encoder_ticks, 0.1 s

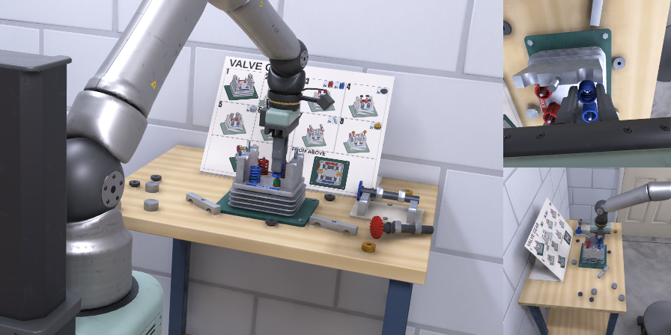R joints 10 38 -6 85 4 57 73, 611 -143 110, 0 0 -100, -100 -1 0, 23. Torso joints 518. Camera -808 -461 545, 92 24 -29, 28 -96 8
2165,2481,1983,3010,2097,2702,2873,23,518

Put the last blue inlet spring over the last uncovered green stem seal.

2165,2494,1983,3019,2099,2680,2872,0,518
